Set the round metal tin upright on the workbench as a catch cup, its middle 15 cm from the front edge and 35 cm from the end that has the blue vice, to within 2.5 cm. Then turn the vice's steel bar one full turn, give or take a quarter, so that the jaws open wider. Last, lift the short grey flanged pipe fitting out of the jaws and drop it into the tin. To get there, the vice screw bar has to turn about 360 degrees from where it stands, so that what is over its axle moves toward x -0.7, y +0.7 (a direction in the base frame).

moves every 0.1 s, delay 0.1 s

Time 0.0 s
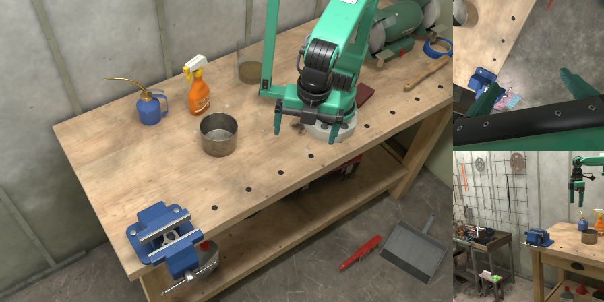C551 R544692410500600500597500478110

hold
R496505505500503500500
R489512512500507500500
R479523524500515500500
R468534536500522500460
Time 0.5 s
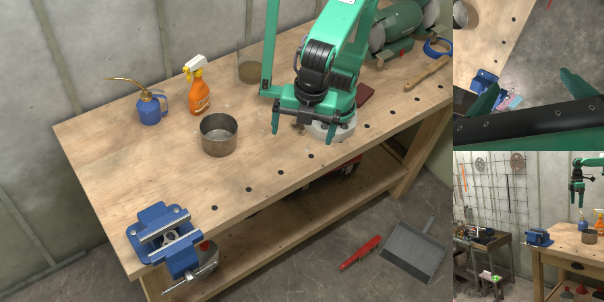C551 R542694412500600500596500473110

R461543546500529500460
R456548551500532500460
R455550553500534500460
R454551553500535500462
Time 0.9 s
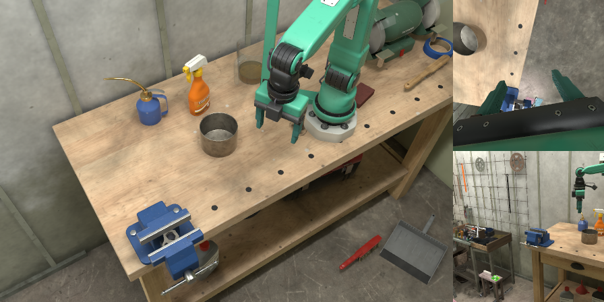C551 R530708427500600500583500444071

R454551553500535500500
R454551553500535500500
R455551553500535500500
R456552551500533500500
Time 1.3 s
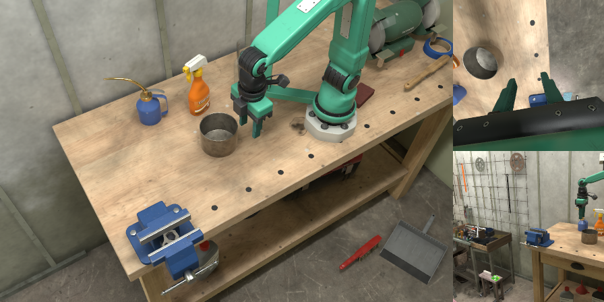C551 R514725444500600500555500416044

R459554547500530500500
R464556541500525500500
R472553532500519501500
R481546523500512501500
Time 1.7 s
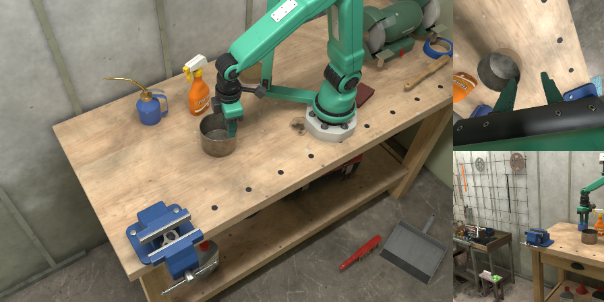C551 R501743460501600500524500403044

R488532513500507501500
hold
hold
R499502500500500500500
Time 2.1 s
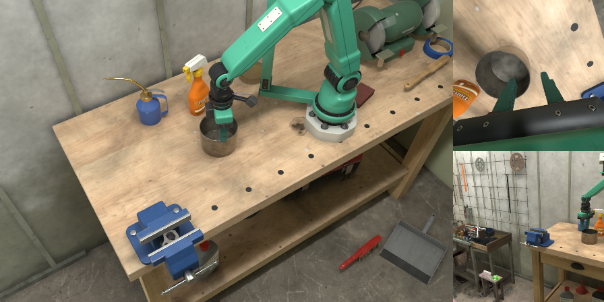C551 R498753464500600500516500401044

R500501500
hold
R500501500
R500509500
R500518500
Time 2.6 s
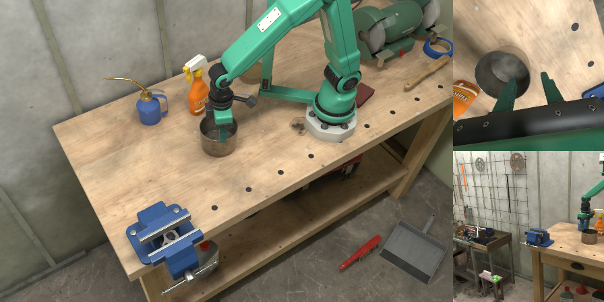C551 R497754464500600500516500401044

R501529500
R501534499
R501532499
R501526499
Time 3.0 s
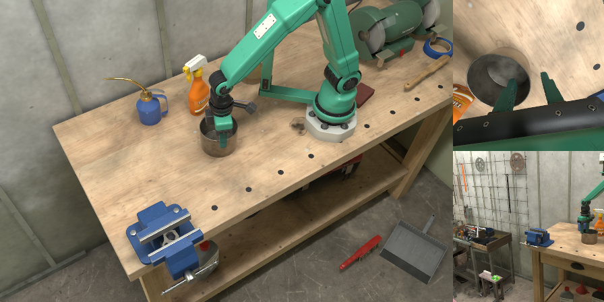C551 R498761464500600500516500401044

R500516500
R500508500
hold
hold
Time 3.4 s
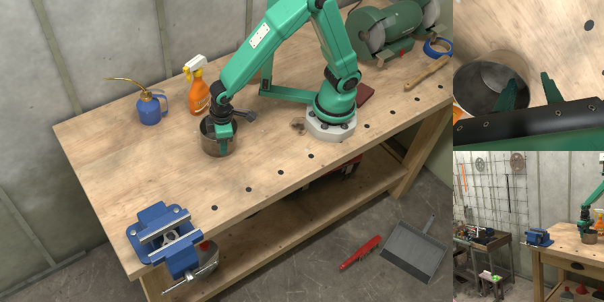C551 R498768464500600500516500401044

R500500500500500500460
R500500500500500500460
R500500500500500500460
R500501500500500500460
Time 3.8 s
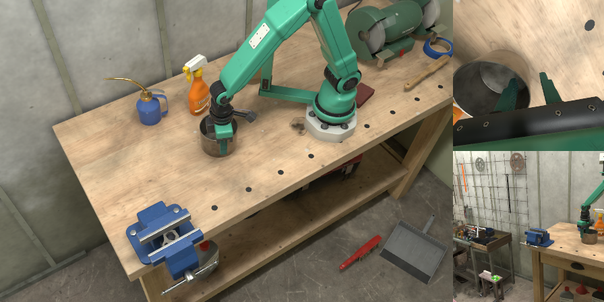C551 R498768464500600500516500401030

hold
hold
hold
hold
R500490499
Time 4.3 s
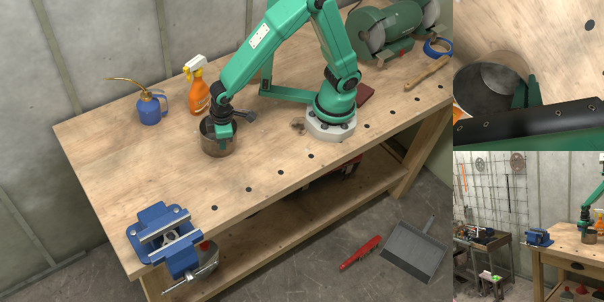C551 R498768464500600500516500401003

R500480497500499500500
R499472490500497500500
R499472481500495500500
R499480465500491500500
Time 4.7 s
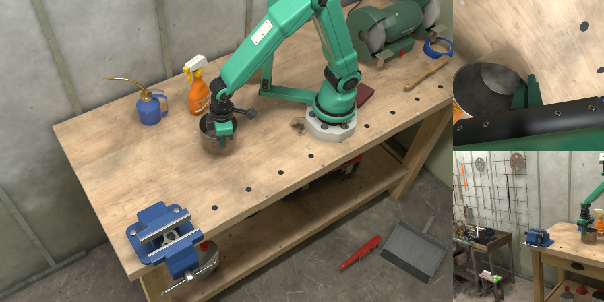C551 R498762462500600500517500402003

R499490451500488500500
R498498440500486500500
R497502436500486500500
R498502444500488500500
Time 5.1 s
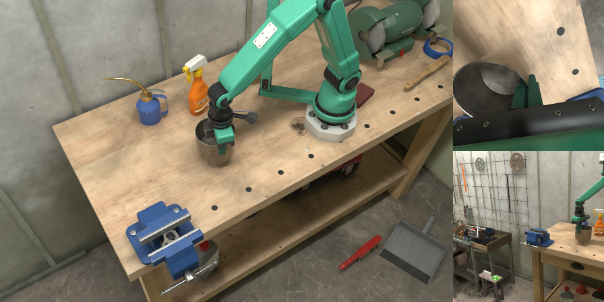C551 R497759449500600500528500404003

R498502457500491500500
R499501474
R499501488500497500500
R500500496
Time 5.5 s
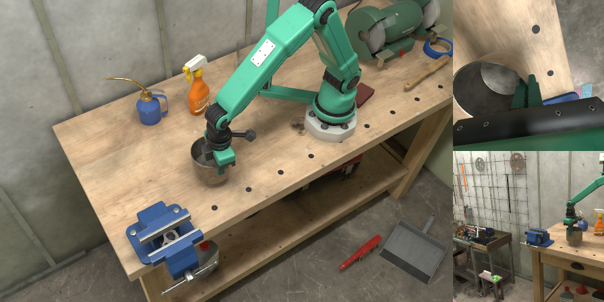C551 R496759433501600500539500408003

hold
hold
R500508500
R500516500
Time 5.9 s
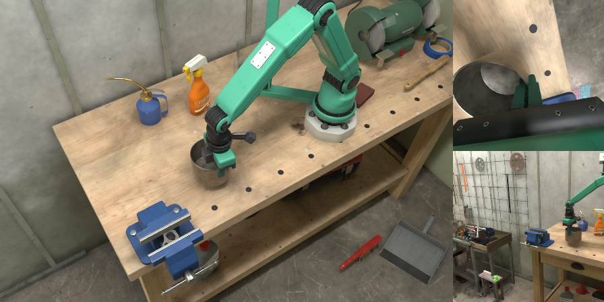C551 R496759432500600500540500409003

R500521500
R500521500
R499516500
R500512500
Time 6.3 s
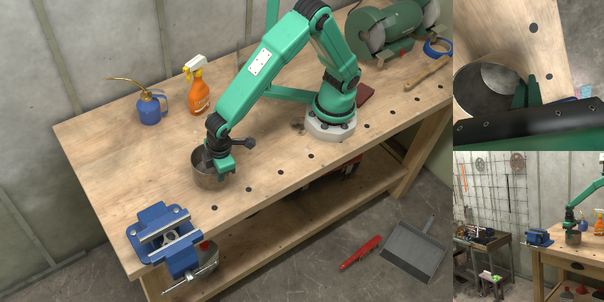C551 R496766432501600500540500409003

R500506500
R500504500500500500527
hold
hold
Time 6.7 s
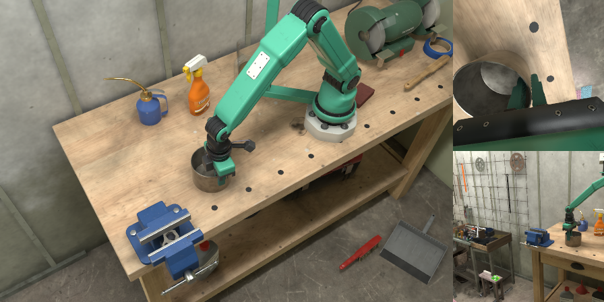C551 R496768432500600500540500409022

hold
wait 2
R500488500
R500476500
R500463498499500501500
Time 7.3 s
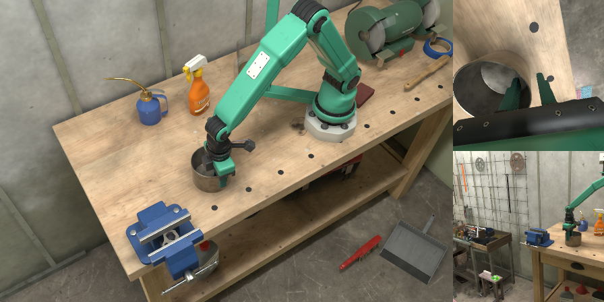C551 R496767432500600500540500409030

R501460494499499501500
R503466485499498502500
R504477474498496503500
R506488460495494506500
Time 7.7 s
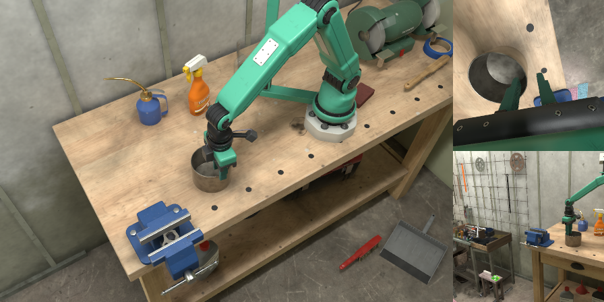C551 R497755430499600499542500409030

R506494447491492510500
R507497432484491516500
R506497421478491521470
R504498415473491523500
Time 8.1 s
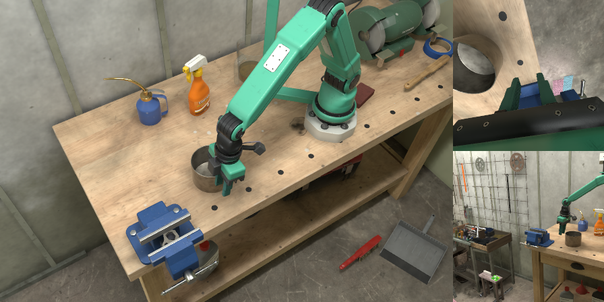C551 R498753412487598487550495413030

R499501414471491524500
R492506417471491523500
R486510424473492522500
R484511439478494519500
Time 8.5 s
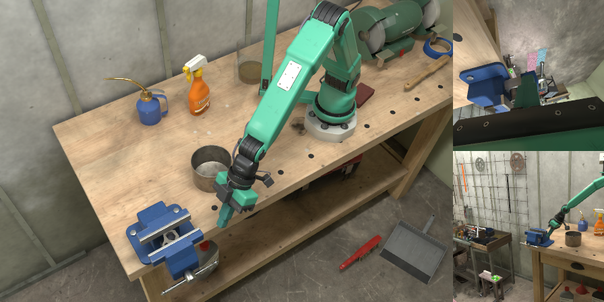C551 R497753384465583456561484422000

R485510455483495514500
R490506473490497509500
hold
hold
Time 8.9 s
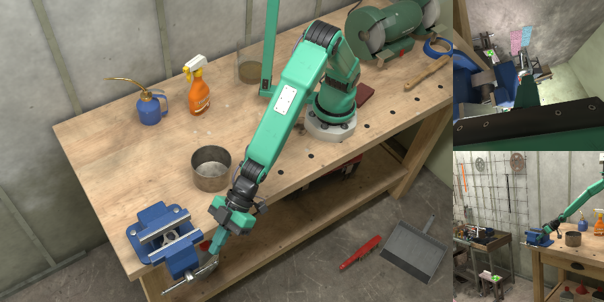C551 R492756370456567440568481429000

hold
R500500500499500500500
hold
hold
hold
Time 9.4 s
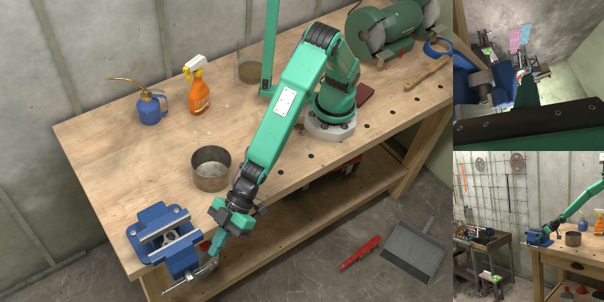C551 R492756369456566440568481429000

R499511498
R497522496
R497528495
R497525496
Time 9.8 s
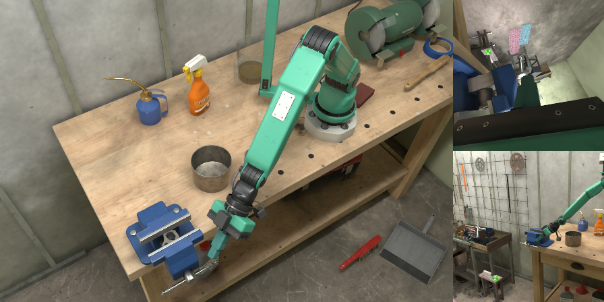C551 R492761368456566439568481429000

R499519498
R501517500499500501500
R502521501498499503500
R501529500496499505500
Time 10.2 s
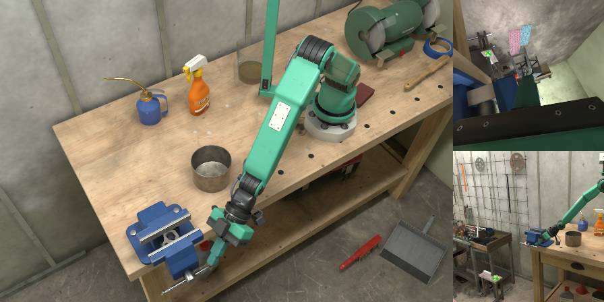C551 R491767368456565439568480429000

R493540495492498510500
R485547490488498515500
R476543484486497519500
R475532483487498518500
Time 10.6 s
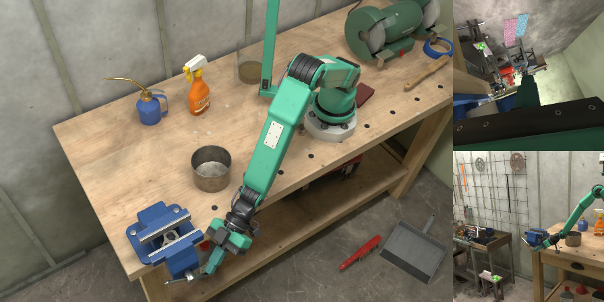C551 R488779366450553432572482433000

R489512493494499509500
R508493505502500497500
R524470515509501487500
R530456518514502481500
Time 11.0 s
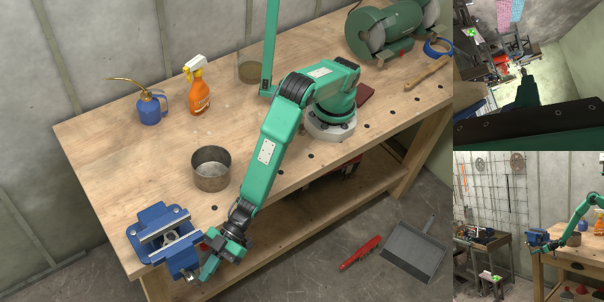C551 R486782364446545428574484435000

R520447512516503480500
R506442503516504482500
R489440493515504484500
R479441487515505486500
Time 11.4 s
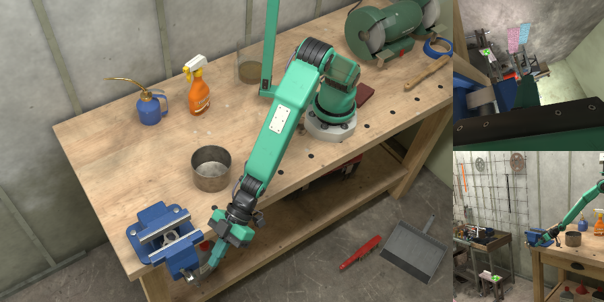C551 R491765367456566439568481429000

R471449483513504488500
R467459480511504491500
R466469479509503493500
R466477479507502494500
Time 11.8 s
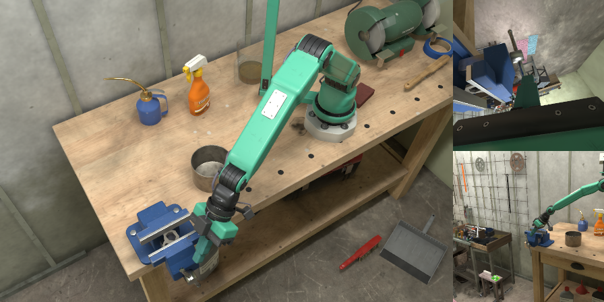C551 R482749361463580452562482424000

R468482480506502496500
R471495482504501497500
R474512484503501499500
R482525489
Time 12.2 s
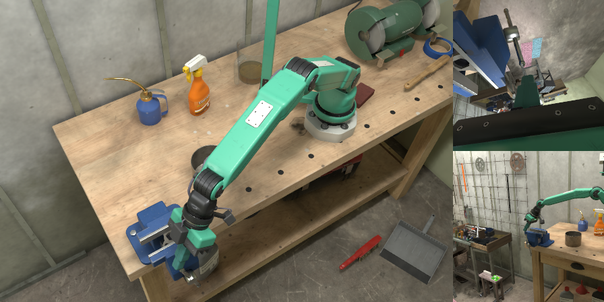C551 R472744355467585458560485421000

R490528495
R500522501
R506514505499500500500
R511505507498500501500
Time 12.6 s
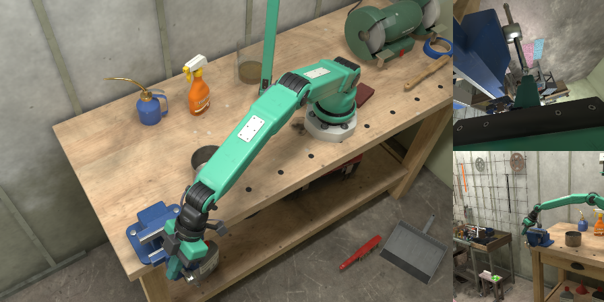C551 R469753353467585459560485421000

R514498509497499502500
R520497512496499503500
R528500516495498504500
R533505520493498505500
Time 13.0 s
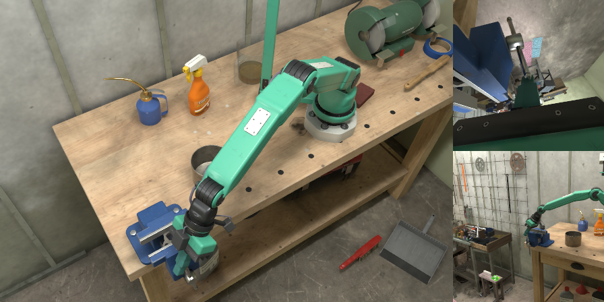C551 R473752356465582456560484422000

R538514523492497506500
R540523524491497507500
R538534523491496508500
R532541520490496509500
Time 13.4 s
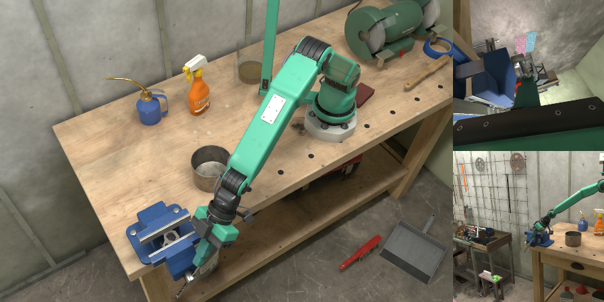C551 R485756363460574447564481426000

R523548514491496509500
R513554508492497509500
R500556499490497512500
R488554491489497515500
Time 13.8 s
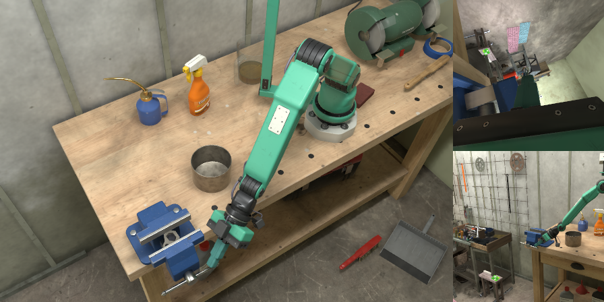C551 R491770367454562436569480431000

R478546485487497518500
R475534483488498517500
R488514492493499509500
R506495503501500498500
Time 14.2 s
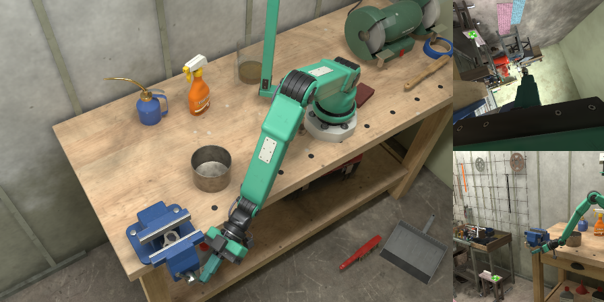C551 R485784362446543428575485435000

R522473513508501488500
R530459518513502482500
R522449513516503481500
R508442504516504481500
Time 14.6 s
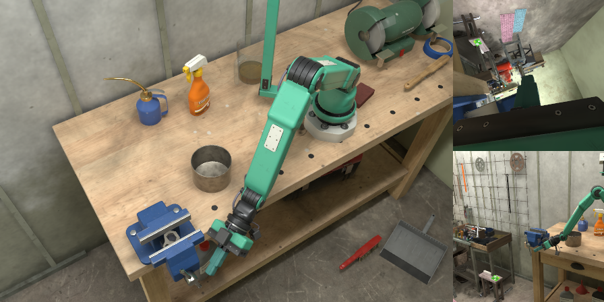C551 R492773367452558434571481432000

R491440494516504483500
R480440487515505485500
R472448483513504488500
R467457480511503491500
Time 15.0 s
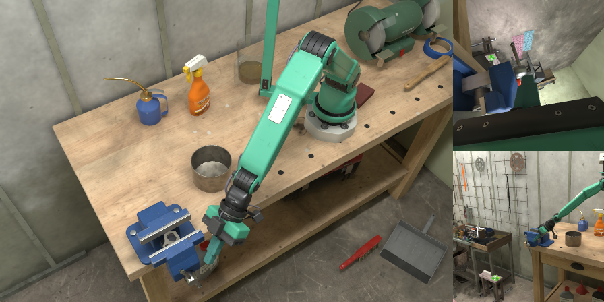C551 R488756364460574446565481426000

R466468479509503493500
R466476479508502494500
R467481480506502495500
R470494482505501497500
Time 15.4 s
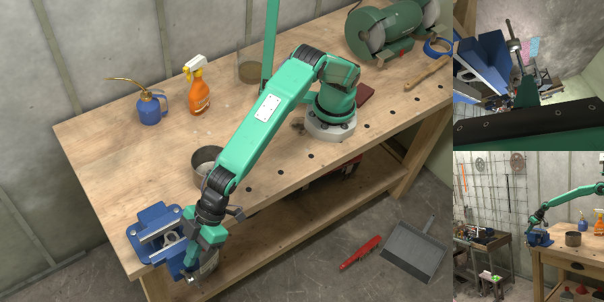C551 R476745356466583456560484422000

R474510484
R481523489
R489528494500501500500
R498523500
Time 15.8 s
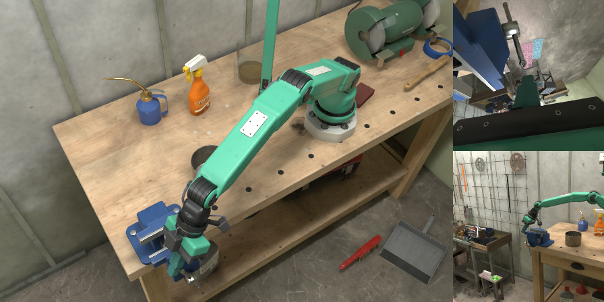C551 R469748352467585459560485421000

R506516504
R510506506499500501500
R512499507498499502500
R517498510496499503500
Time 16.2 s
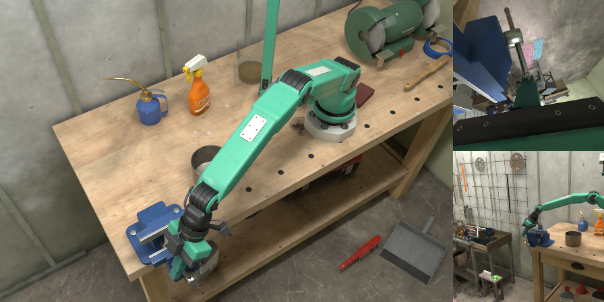C551 R470753353467584458559484421000

R525499515495498504500
R532503519494498505500
R537511523493497506500
R539520524492497507500
